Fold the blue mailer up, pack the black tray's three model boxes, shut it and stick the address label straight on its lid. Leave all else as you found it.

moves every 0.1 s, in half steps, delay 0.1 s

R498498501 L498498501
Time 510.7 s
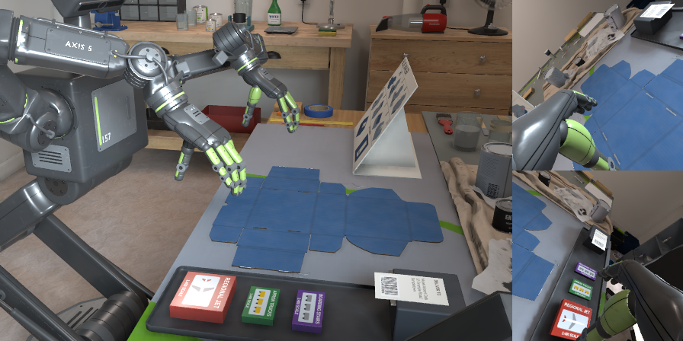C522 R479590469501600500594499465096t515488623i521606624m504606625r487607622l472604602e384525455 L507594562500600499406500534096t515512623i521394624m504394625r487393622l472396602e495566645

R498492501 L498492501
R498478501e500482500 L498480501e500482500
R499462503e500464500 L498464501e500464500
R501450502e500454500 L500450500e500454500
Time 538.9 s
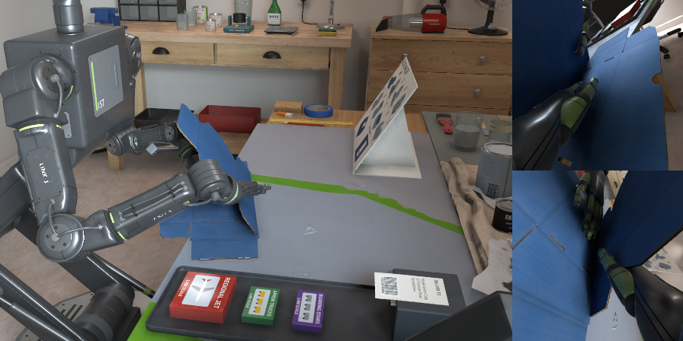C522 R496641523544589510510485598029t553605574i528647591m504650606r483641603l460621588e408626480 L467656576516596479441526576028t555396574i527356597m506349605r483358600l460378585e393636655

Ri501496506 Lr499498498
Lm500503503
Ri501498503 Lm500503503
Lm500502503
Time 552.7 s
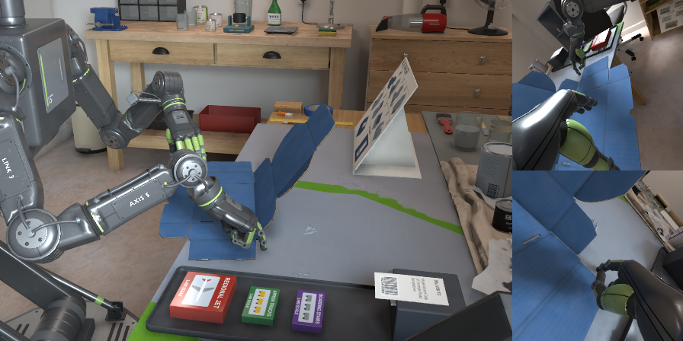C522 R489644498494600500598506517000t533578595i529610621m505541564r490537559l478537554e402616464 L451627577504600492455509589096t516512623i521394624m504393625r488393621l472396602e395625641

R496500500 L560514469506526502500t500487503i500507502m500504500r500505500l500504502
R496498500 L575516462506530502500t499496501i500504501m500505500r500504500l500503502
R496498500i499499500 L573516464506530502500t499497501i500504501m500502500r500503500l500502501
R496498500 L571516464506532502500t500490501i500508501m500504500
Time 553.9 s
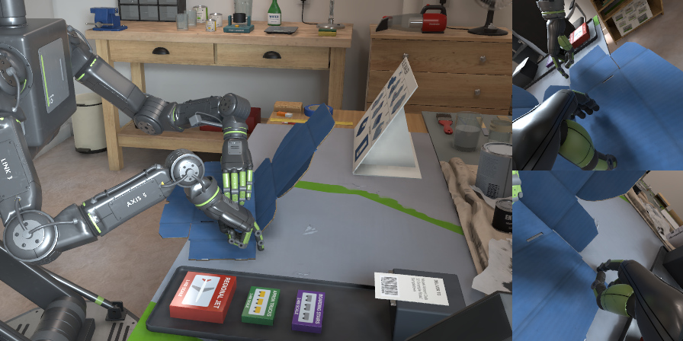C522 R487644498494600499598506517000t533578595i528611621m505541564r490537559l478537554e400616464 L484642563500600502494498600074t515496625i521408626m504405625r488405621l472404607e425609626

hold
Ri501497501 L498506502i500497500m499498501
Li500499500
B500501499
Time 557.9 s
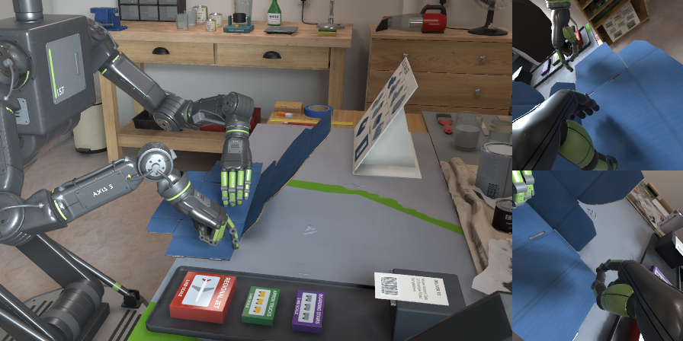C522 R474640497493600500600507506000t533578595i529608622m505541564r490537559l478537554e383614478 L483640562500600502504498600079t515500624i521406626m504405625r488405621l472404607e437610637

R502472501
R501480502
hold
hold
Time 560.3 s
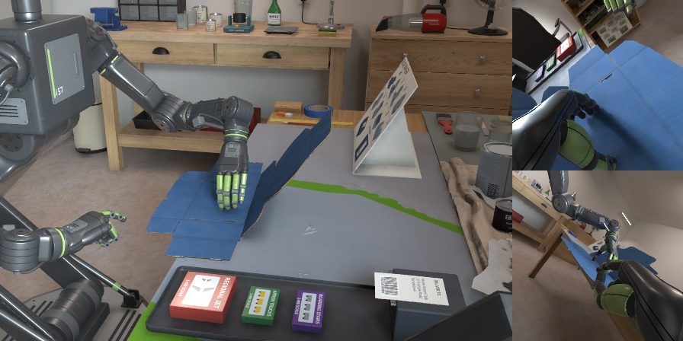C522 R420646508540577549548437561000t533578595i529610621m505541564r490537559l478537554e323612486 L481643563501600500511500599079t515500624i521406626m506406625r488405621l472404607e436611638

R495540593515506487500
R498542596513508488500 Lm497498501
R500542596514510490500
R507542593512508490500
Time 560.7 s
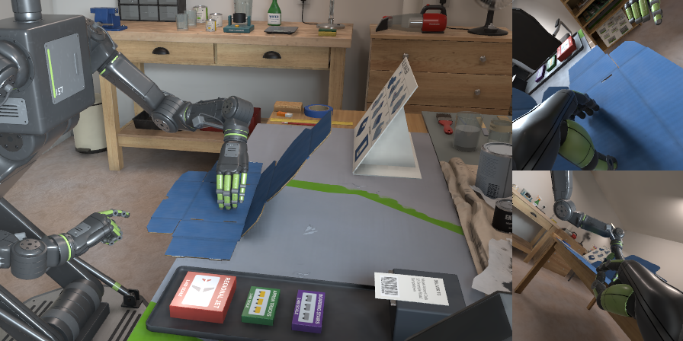C522 R419655528549567555544426551000t533578595i529610621m505541564r490537559l478537554e320619503 L481643563501600500512500599079t515500624i521406626m504406626r488405621l472404607e436611638

R522540587510506493500e514520550
R542538582505504496500e531522522 Lm498499500
R553534570e543524507 L505510503
R539520541500500500500e532516502
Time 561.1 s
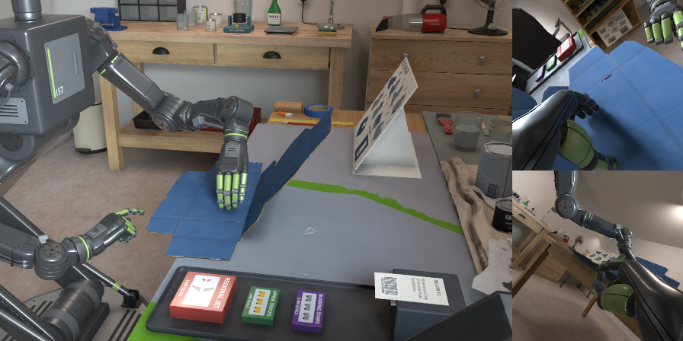C522 R425664547554561557542421545000t533578595i529610621m505541564r490537559l478537554e323624516 L482643563501600500511500599080t515500624i521406626m504405625r488405621l472404607e436611638

R514506513
hold
hold
Lm499500501
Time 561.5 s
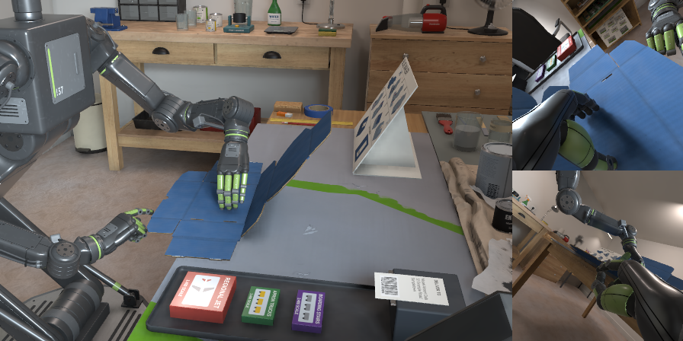C522 R428665550554561557542421545000t533578595i529610621m505541564r490537559l478537554e327627516 L482643563501600500511500599080t515500624i521406626m503405625r488405621l472404607e436611638

hold
R501502498
hold
Lm499501502
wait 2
R531500498 Lm500501501
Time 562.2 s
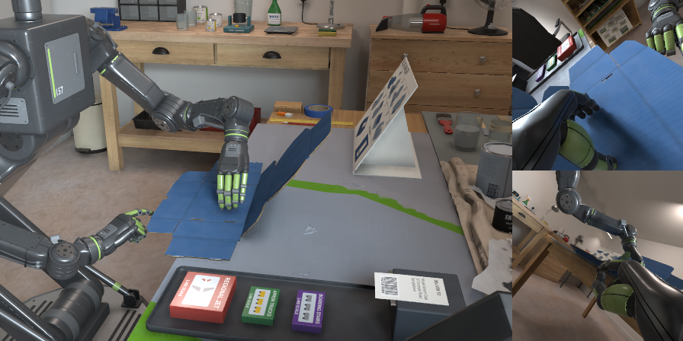C522 R428666550554561557542421545000t533578595i529610621m505541564r490537559l478537554e327627516 L482643563501600500511500599080t515500624i521406626m504405626r488405621l472404607e436611638

R555496497
R548484499
R527472501 L501510504
R513464501
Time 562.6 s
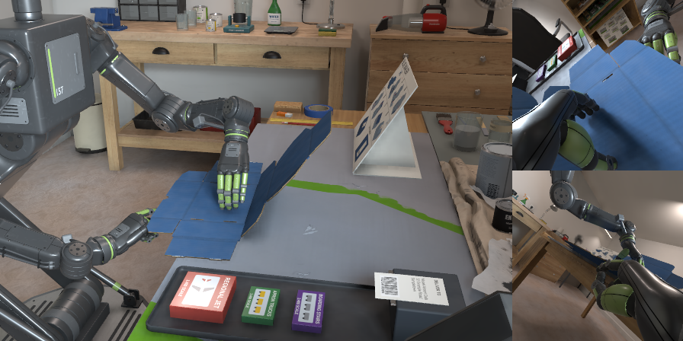C522 R436664550554561557542421545000t533578595i529610621m505541564r490537559l478537554e333629515 L482643563501600500511500599079t515500624i521406626m504405626r488405621l472404607e436611638

R506460500 Lm500501500
R506458500499500502500
R510456497495500505500r501500500
R521448494490498509500
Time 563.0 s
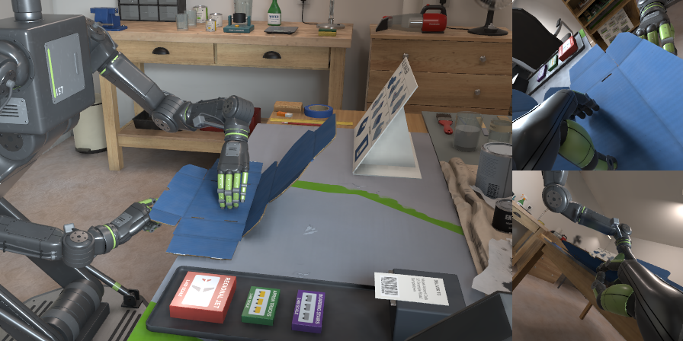C522 R438657549554561557542421544000t533578595i529610621m505541564r490537559l478537554e332628512 L482642563501600499511501599079t515500624i521406626m503406625r488405621l472404607e436611638

R531440491483498515500 Lt500501500
R543440490479498520500r500501500
R551446488475498524500
R556458486474500524500 Lt501501500
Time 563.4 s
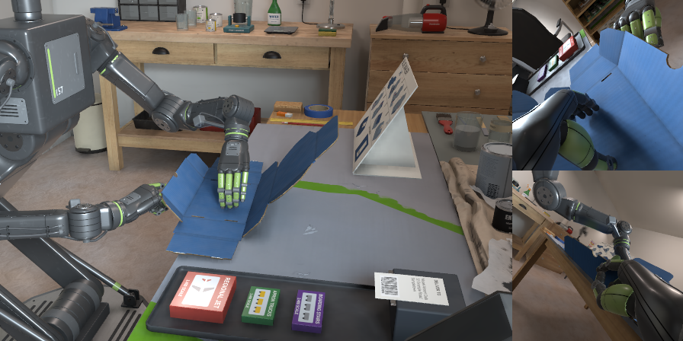C522 R444645547548572551549431552000t533578595i529610621m505541564r491538559l478537554e338626498 L482642563501600499511501599080t515501624i521406625m503406625r488405621l472404607e436610638

R561470487474502524500 Lm501500501
R559484488475500524500
R551498488479500520500r499499500l500501502 Li501501500m502500501
R543506490483500515500 Lt500499500
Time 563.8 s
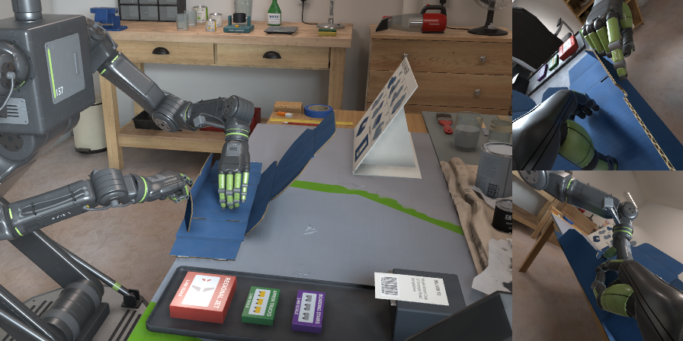C522 R456639544533588535560452564000t533578595i531608622m505541564r490538558l478537554e360625488 L483642563502600499510501599080t515501624i521406626m502406625r488405621l472404607e436610638

R535518492489502511500i497502500 Lm503500501
R530524496492502508500i497501500
R518522499i496500500
R508516500l500500499
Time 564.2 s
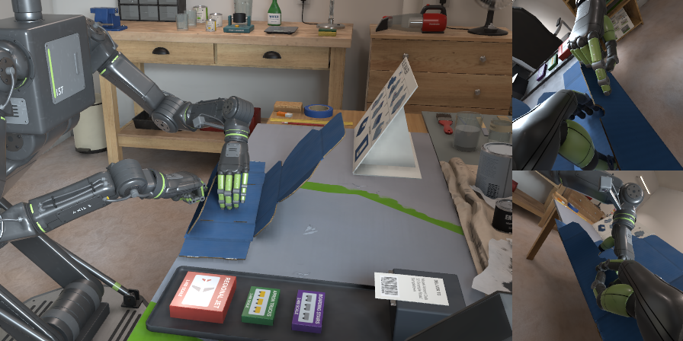C522 R462641542528591529562459567000t533578595i531611621m505541564r490537559l478538555e366625488 L482643563501600500510500599079t515500624i521406625m505406625r488405621l472404607e436611638

Ri496499501
R500506500i496498501 Lm500500501
Ri496497501
Li500499500
Ri497496502 Lm500501501
Li499499500m499501501
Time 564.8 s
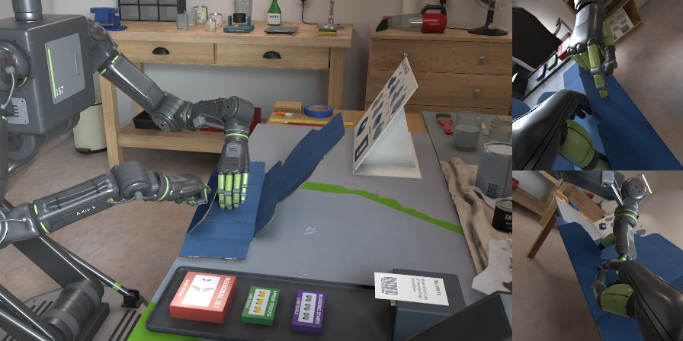C522 R463642542528592529562460567000t533578595i529612621m505541564r490537559l478538554e367625488 L482643563501600500511500599080t515500624i521405625m505405625r488405621l472404607e436611638

Ri497495502
Ri497496501
hold
R499504498501500502500i497495502 Li501501500
R501492496506496498500
R498482492512492490500i497495502
R482488497518494484500
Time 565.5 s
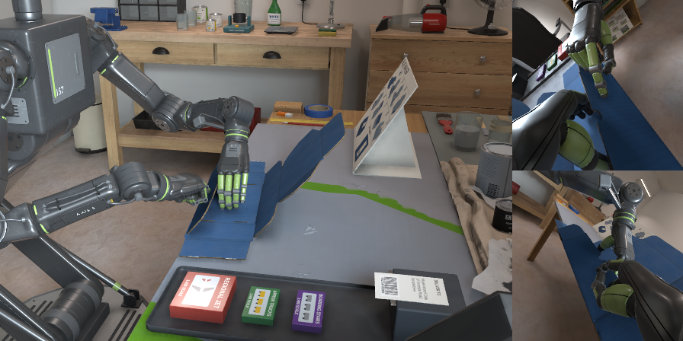C522 R463641542529590532560456567000t533578595i528608622m505541564r490537559l478538554e367625488 L482643563501600500511500599079t515500624i521406625m504406625r488405621l472404607e436611638

R462500504520496484500
R453512509520500484500
R454514505517500487500i502502499 L501508504
R456496490502500501500i503503499 L511496501
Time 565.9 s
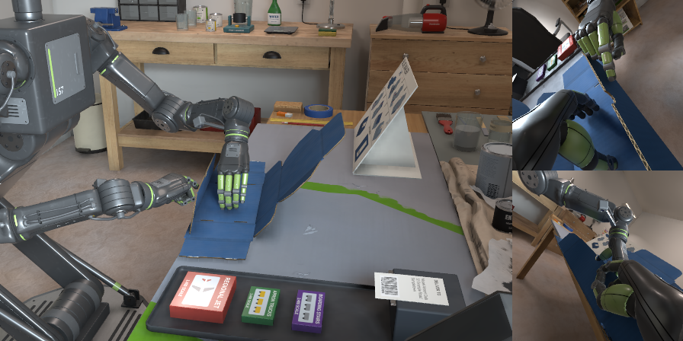C522 R456641543539580545552441561000t533578595i526606623m505541564r490537559l478538554e356625488 L482643563501600500511500599079t515500624i521406625m504406625r488405621l472404607e436611638

R459472472485500514500l500499501e478472458 L521484500t500501500i500499500m499499502r500499500
R461462459477500521500e493464446 L525474499502498501500
R462466453479498520500 L521468500500494500500t500503500i500497500m500497500r500497500l500498499
R471478440483492513500 L508466506496482499500m501498499
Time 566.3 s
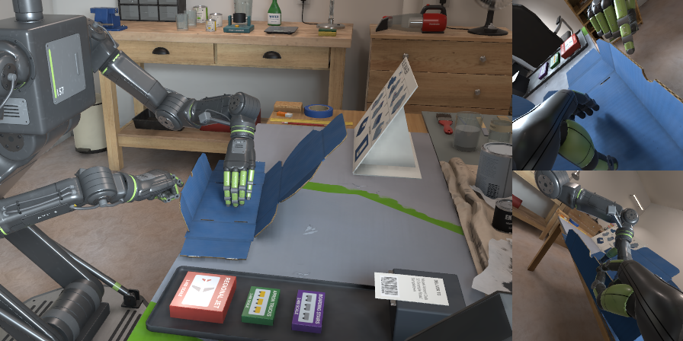C522 R447635536531588536557452567000t533578595i529609622m505541564r490537559l478537555e350620481 L486639563500600501510499599081t515501624i521405625m503405627r488405621l472404607e439608636

R479494425488486510500l500501500 L499466511493474498500t500504500i500496500m501496499r500496500l500497498
R484502415493484506500 L493468512493470498500m500497499
R491502409495486504500 L491468511491468498500t500504500i500496500m500496499r500496500l500495498
R511488414497492503500 L491468513491468498500
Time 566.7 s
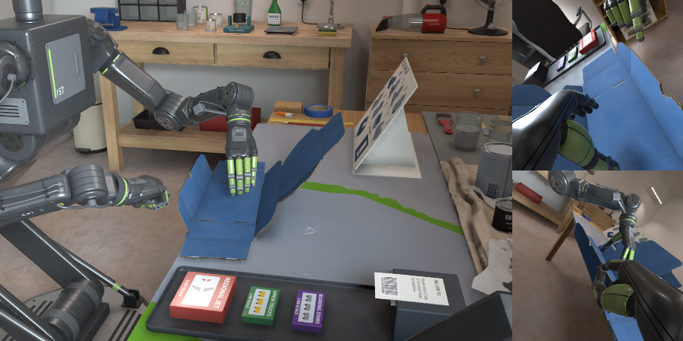C522 R442634518523592532553461575000t533578595i529609622m505541564r490537559l478538555e349610470 L486632564501600497490503599090t515506624i521400625m504401626r488400621l473404606e438609639

R534472420 L491468513491468498500t500504499i500497499m500496500r500496500l499494497
R544464421 L493466512491468498500
R541466430 L493468512493468498500t500504499i500496499m500496500r500496500l500496498
R525476456 L491468513493468498500m500497500r500497500
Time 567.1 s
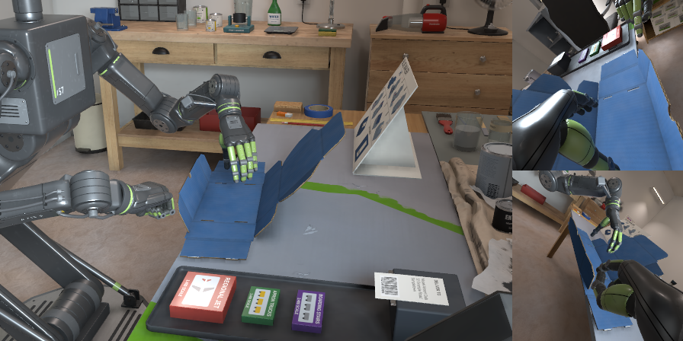C522 R449629500521593531552462577000t533578595i529609622m505541564r490537559l478538555e355605465 L485626566504599491467510594096t515510624i521397625m504396625r488396621l472398604e433613644

L491470511491470498500l500498499
L494480508494482500500
L497492505
hold
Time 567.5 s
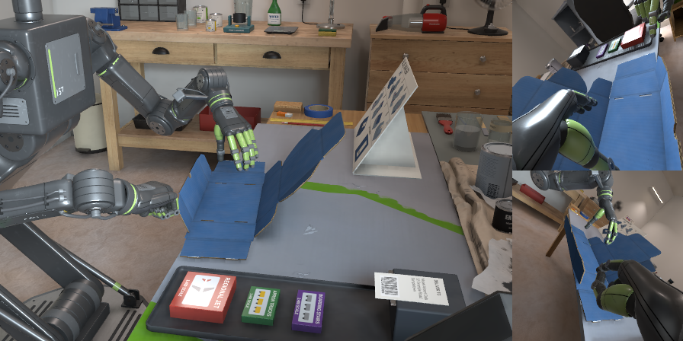C522 R451627497521593531552462577000t533578595i529609622m505541564r490537559l478538555e358603463 L484621568507599487451515586096t515512623i521394624m504394625r488393621l472396602e430616645

hold
hold
hold
R497498505
hold
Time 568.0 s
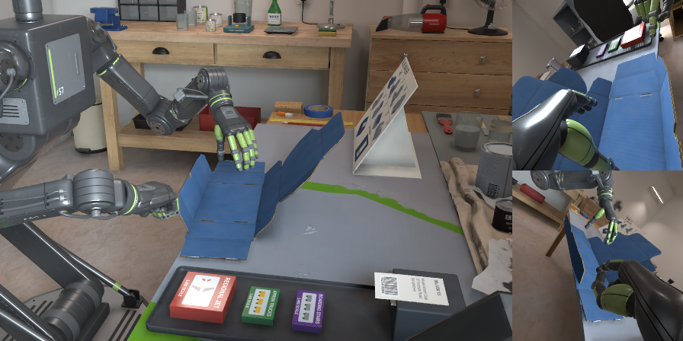C522 R451627497521593531552463577000t533578595i529609622m505541564r490537559l478538555e358603463 L484621568507599488451514586096t515512623i521394624m504394625r488393621l472396602e430616645

hold
R499496502
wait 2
R508500500497512505500
R520504498493526510500
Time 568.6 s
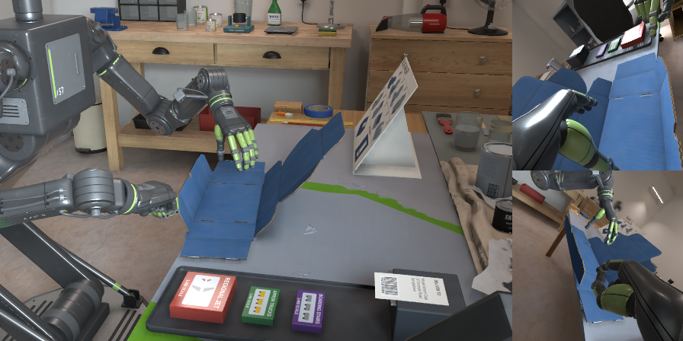C522 R451627497521593531553463577000t533578595i529609622m505541564r490537559l478538555e358604463 L484621568507599488451514586096t515512623i521394624m504394625r488393621l472396602e430616645

R527506499492534515500
R527504499492534515500
R529504500490534515500
R530504502490534515500
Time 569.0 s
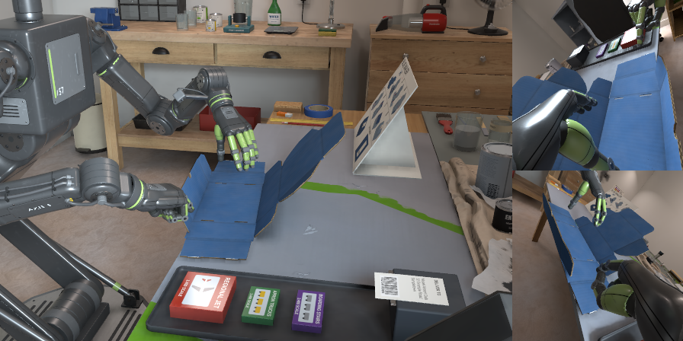C522 R457629496516596521573474563000t533578595i529609622m505541564r490537559l478538555e360602462 L484621568507599488451514586096t515512623i521394624m504394625r488393621l472396602e430616645

R530504502491534513500
R530504504491534513500
R532502503492536515500e542516515
R535502505490536515500
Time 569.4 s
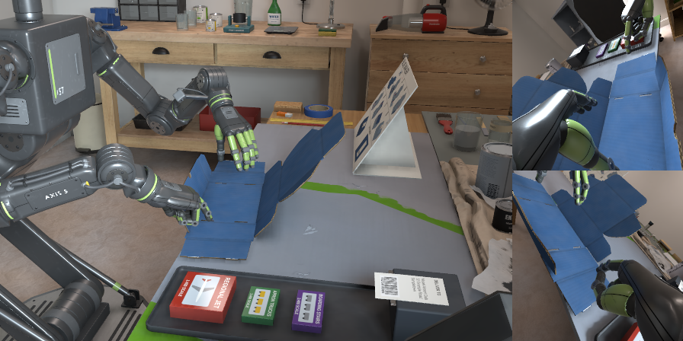C522 R464631496509599511589487543000t533578595i529609622m505541564r490537559l478538555e366601462 L484621568507599488451514586096t515512623i521394624m504394625r488393621l472396602e430616645

R535504507490534515500
R537504506490534515500
R539504506491534513500
R541506507491532513500
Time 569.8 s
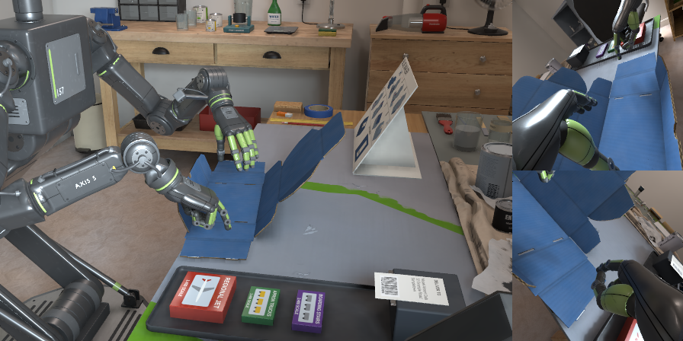C522 R472632496499600503598500519000t533578595i529609622m505541564r490537559l478538555e378605467 L484621568507599488451514586096t515512623i521394624m504394625r488393621l472396602e430616645

R554522508493524510500
R566538506495512505500
R547542504498504501500
R517536501
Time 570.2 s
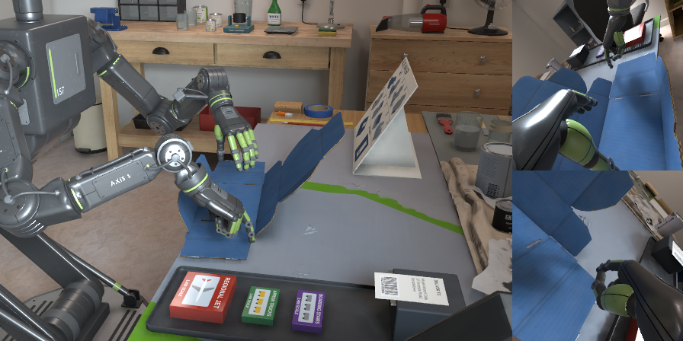C522 R484638497492600500600508504000t533578595i529609622m505541564r490537559l478538555e391607475 L484621568507599488451514586096t515512623i521394624m504394625r488393621l472396602e430616645

R492524502
R480514503
R474506503
R469502507
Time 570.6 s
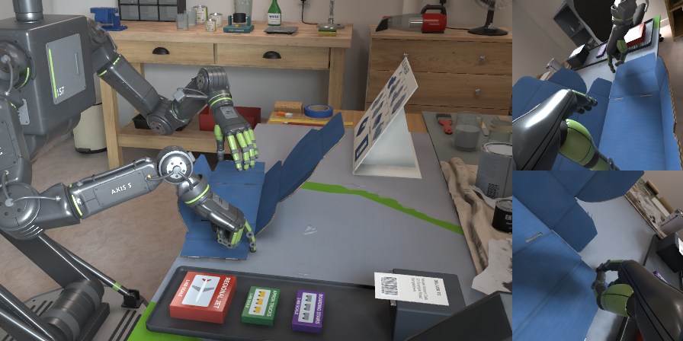C522 R482643497493600500600507504000t533578595i529610622m505541564r490537559l478538555e390609476 L484621568507599488451514586096t515512623i521394624m504394625r488393621l472396602e430616645

R462500506
R458498507
R471486506
R490474503
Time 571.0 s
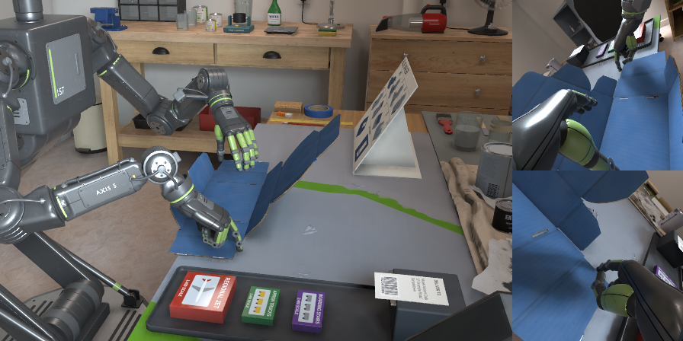C522 R474643499494600500600506504000t533578595i529610621m505541564r490537559l478538555e383610473 L484621568507599488451514586096t515512623i521394624m504394625r488393621l472396602e430616645

R502468501
R502468501
R502466499
R500466500
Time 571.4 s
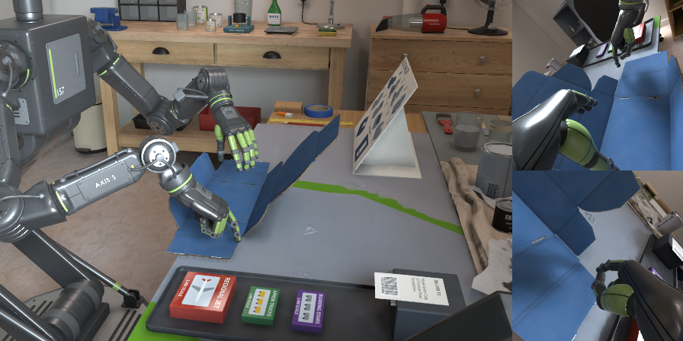C522 R475637499493600500600507504000t533578595i529610622m505541564r490537559l478538555e385609472 L484621568507599488451514586096t515512623i521394624m504394625r488393621l472396602e430616645

R501478502
hold
hold
R498498501
hold
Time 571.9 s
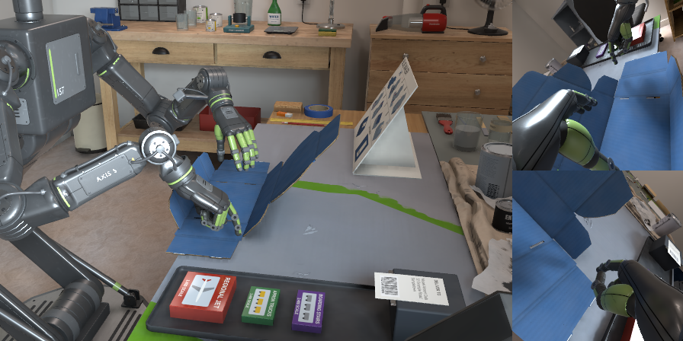C522 R475634498493600500600507504000t533578595i529610622m505541564r490537559l478538555e386607472 L484621568507599488451514586096t515512623i521394624m504394625r488393621l472396602e430616645

hold
R471502500502486493500 L482496511499484498500
R444506499504472486500 L466494520496470495500
R433506498508466483500 L457490525496464493500
R435508497508466483500 L459490524496464495500
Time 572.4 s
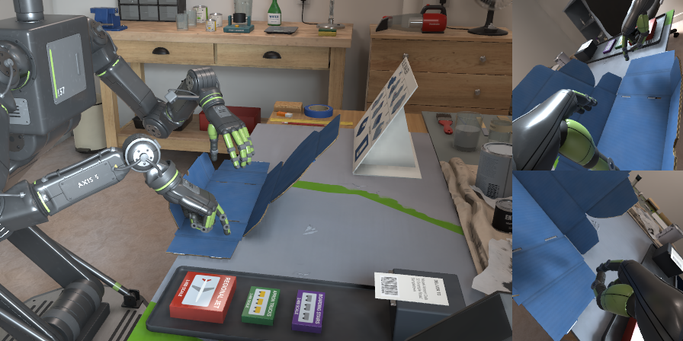C522 R468635498500600501598500518000t533578595i529610622m505541564r490537559l478538555e378607468 L480620570511599487440517578096t515512623i521394624m504394625r488393621l472396602e427618647

R439510498508466483500 L461494523495464495500
R440510500508466483500 L463496523495464495500
R442508502506466484500 L461494523495464495500
R442506502506466484500 L462494521497464497500
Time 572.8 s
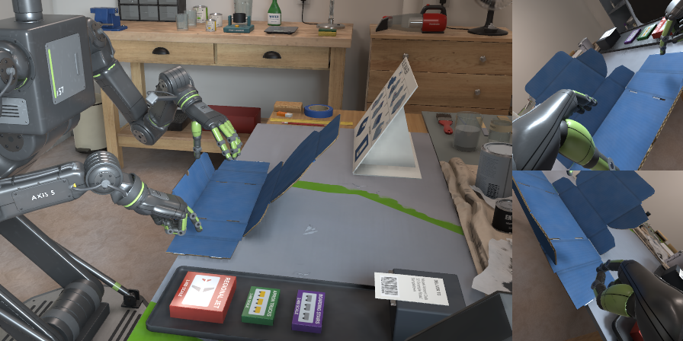C522 R455637498512599508590486542000t533578595i529610622m505541564r490537559l478538555e359600461 L472619575518597488422522558096t515512623i521394624m504394625r488393621l472396602e417624648

R444508501508466483500e440464488 L466502520498466499500
R447508504508468485500 L474512518499466502500
R461510515507470488500 L484528511502466508500e483510484
R474512526508470492500 L493544504506468513500e499502488
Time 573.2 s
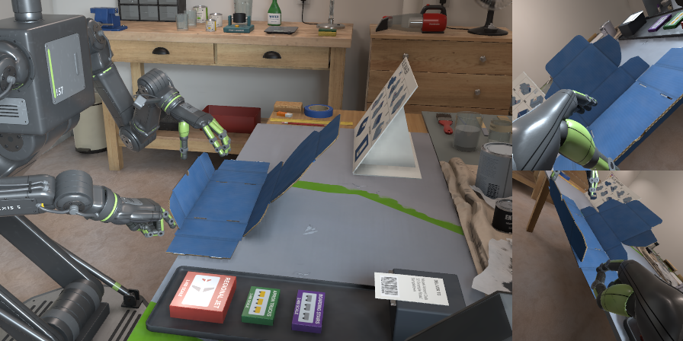C522 R444639499520597517575474561000t533578595i529610622m505541564r490537559l478538555e346592458 L465621579521597491409523535096t515512623i521394624m504394625r488393621l472396602e409629645

R482512532509470493500 L501556502507474517500e504498493
R483510534509472493500 L504560501505480517500e501500496
R481510536509472493500 L504562501504488515500e494504500
R483510534509474493500 L504558501504496513500
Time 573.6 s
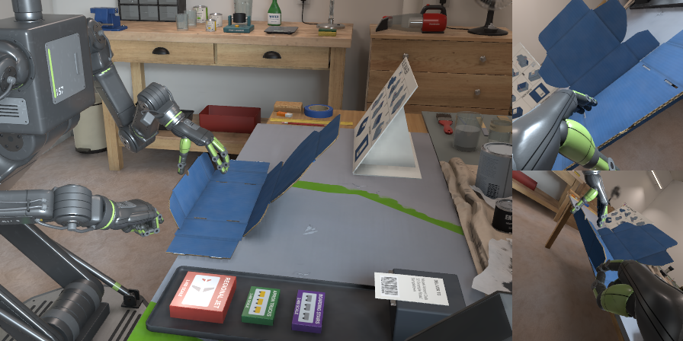C522 R439642506521594527559466573000t533578595i529610622m505541564r490537559l478538555e344597461 L465633579511599498402511519096t515512623i521394624m504394625r488393621l472396602e408629644

R489506520505484495500 L502546501
L502532499
R501498502 L501526502
L501524502r500503500l500502501
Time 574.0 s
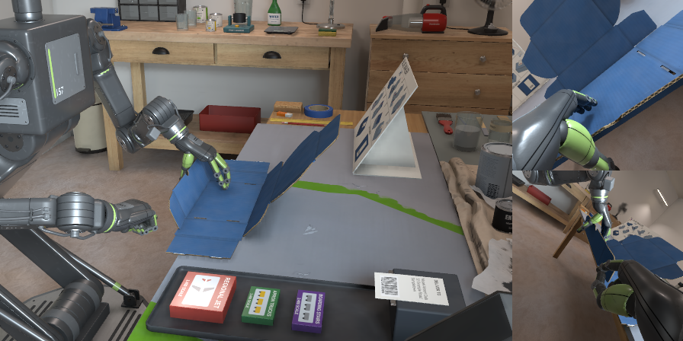C522 R437643509521592532550462578000t533578595i529610622m505541564r490537559l478538555e345600463 L465643579506600499402506518096t515512623i521394624m504394625r488393621l472396602e406630645

L502514501t500493502i500504501m500502500r500506500l500504502
L504508501501500502500t500492502
L508508500
L508508500
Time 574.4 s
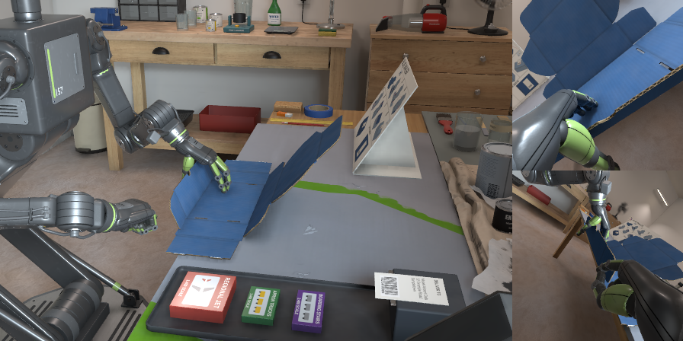C522 R437643509521592532550462578000t533578595i529610622m505541564r490537559l478538555e345600463 L465644579507600499402507518094t515506625i521398625m504396625r488399621l472399604e405630645

L509508502t500494501i500505501m500505500r500504500l500503502
L509510502r500505500l500504502
L509510502t500495501i500504501m500504501r500505500l501504502
L508508500t500496500i500503500m500503501r500504500l501503501
